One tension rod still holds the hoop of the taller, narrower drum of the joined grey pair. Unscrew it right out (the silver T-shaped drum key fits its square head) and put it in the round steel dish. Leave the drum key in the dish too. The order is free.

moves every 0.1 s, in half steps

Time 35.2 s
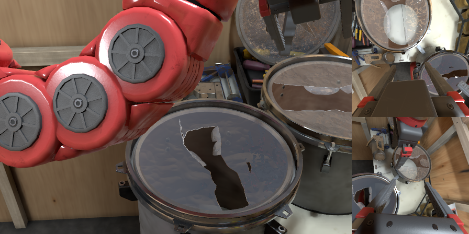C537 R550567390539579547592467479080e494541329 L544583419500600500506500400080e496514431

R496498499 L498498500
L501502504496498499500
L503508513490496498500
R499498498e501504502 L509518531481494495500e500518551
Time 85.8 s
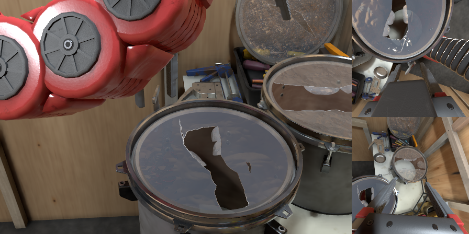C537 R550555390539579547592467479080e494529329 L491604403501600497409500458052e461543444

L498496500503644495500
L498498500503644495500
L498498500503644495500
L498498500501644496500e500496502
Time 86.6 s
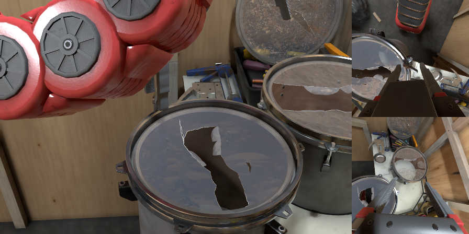C537 R550555390539579547592467479080e494529329 L491604403501600497458503591052e461543444

L498498500501644494500e502494500
L497498497501644494500
L497498497501638494500
L498498500501598496500
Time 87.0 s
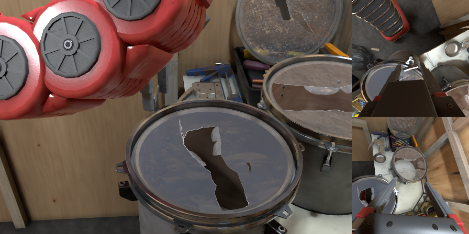C537 R550555390539579547592467479080e494529329 L491604403501600497538503592052e461543444

L498498500500554498500
hold
L498496500500506500460
L498496500500500500460
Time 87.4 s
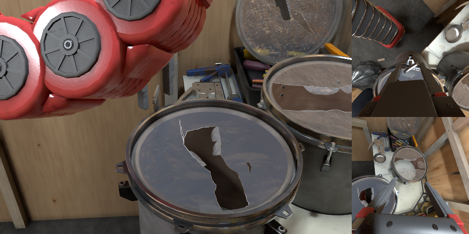C537 R550555390539579547592467479080e494529329 L491604403501600496567502575052e461543444

L498498500500500500460
L498498500500500500474
hold
L496498499500500500497
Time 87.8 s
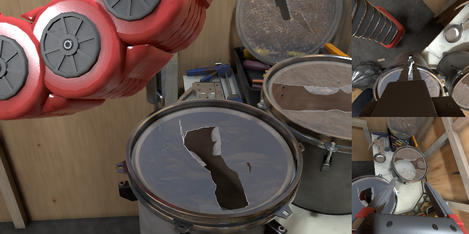C537 R550555390539579547592467479080e494529329 L491604403501600496567502574010e461543444

hold
hold
hold
hold
L497498497500452502500
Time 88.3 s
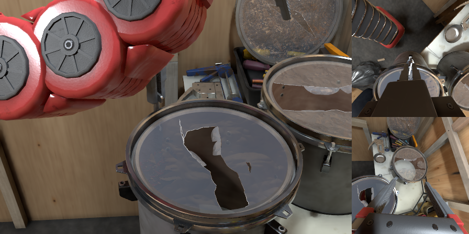C537 R550555390539579547592467479080e494529329 L491604403501600496567502574009e461543444

L497498497500406502504
L497498497499372504500
L497498497499360506500
L498498500497356505496
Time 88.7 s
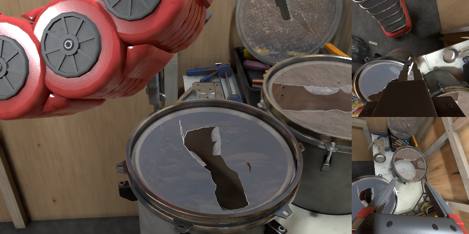C537 R550555390539579547592467479080e494529329 L491604403502600497512503599013e461544444

L498498500497356505500
L498498500499356504500
L499498498499356504500
L497498497499356504500
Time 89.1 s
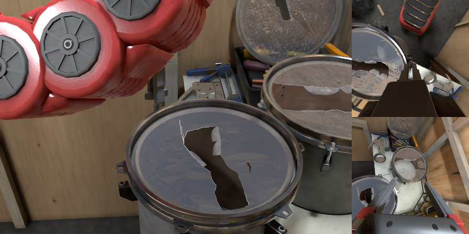C537 R550555390539579547592467479080e494529329 L491604404501600497435503576009e461544444

L497498497497354503500
L499498498497354505500
L499498498497354505503
L499498498497356505500
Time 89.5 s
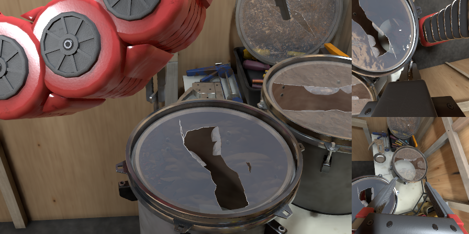C537 R550555390539579547592467479080e494529329 L491604403501600497400501502009e461544444

L499498498499356504500
L498498500499356504497
L498496500499356504500
L496496499497356503500
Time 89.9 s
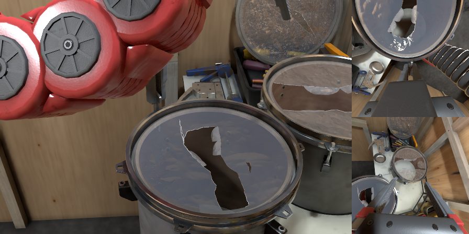C537 R550555390539579547592467479080e494529329 L491604403501600497431499427009e461544444

L496496499497354505500
L496498499497354505500
L497498497497356505500
L497498497497356505500
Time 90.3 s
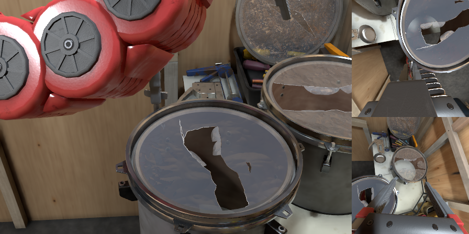C537 R550555390539579547592467479080e494529329 L491604403501600497508497400010e461544444

L499498498497356503500
L499498498497354503500
L499498498499356506500
L499498498497356505500
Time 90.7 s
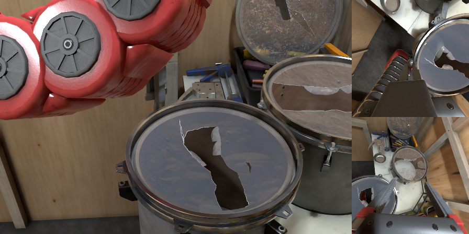C537 R550555390539579547592467479080e494529329 L491604403501600497579497439010e461544444

L499498498497356505500
L499498498497354503500
L498498500499362504540
L498498500500402502540
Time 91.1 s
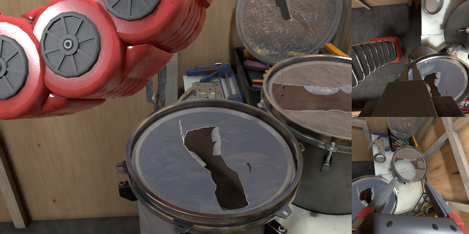C537 R550555390539579547592467479080e494529329 L491604403501600497600499508010e461544444

L498498500500446502540
L498498500500480500540
hold
hold
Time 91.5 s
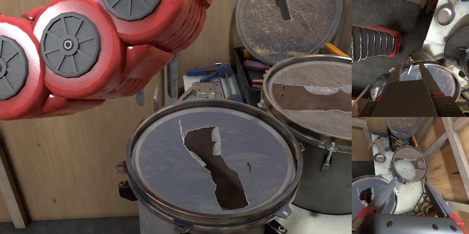C537 R550555390539579547592467479080e494529329 L491604403501600497592500540052e461544444

L497496497500508500500
L497498497500546498500
L499498498501590496500
L498498500501624496500e500494502
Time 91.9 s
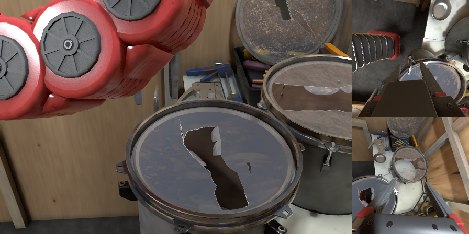C537 R550555390539579547592467479080e494529329 L491604403501600497598499519052e461544444

L498498500501638496500
L498498500501644496500
L498498500501644494500e502496500
L498498500501644494500
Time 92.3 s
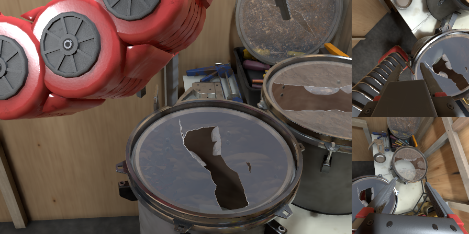C537 R550555390539579547592467479080e494529329 L491604403501600496582497442052e461543444

L496498499503644495500
L496498499503644495500e502496499
L498498500503644495500
L498498500503644495500
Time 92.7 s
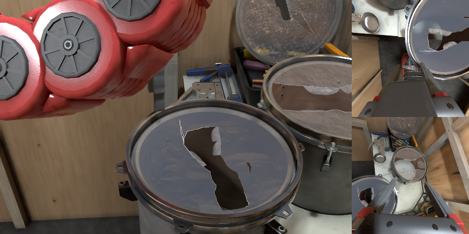C537 R550555390539579547592467479080e494529329 L491604403501600497512496401052e461543444

L498496501503646497500
L498496500503646497500e502498499
L498498500501644496500
L499498498501644494500
